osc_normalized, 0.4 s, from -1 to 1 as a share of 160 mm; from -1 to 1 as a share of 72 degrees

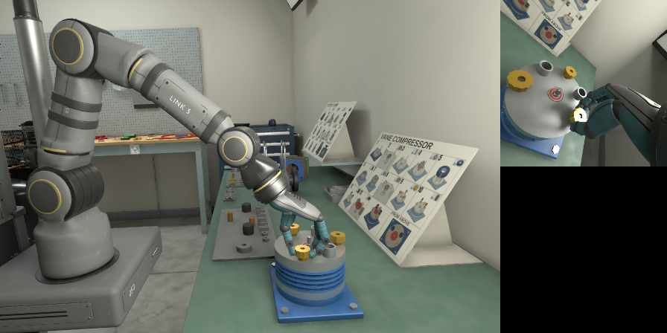R 505 -85 116, -1 0 -100, 97 -23 -1, 20, tips 12 22 104, 20 54 106, 8 55 105. Base. Camera 407 -560 368, 2 98 -20, 100 -3 -4

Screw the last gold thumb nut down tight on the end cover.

[0.001, 0.001, 0.006, -0.003, -0.002, -0.434, 0.88, 0.006, 0.001, -0.005, 0.000, 0.000, 0.000, 0.000, 0.000, 0.000, 0.000, 0.000, 0.000]
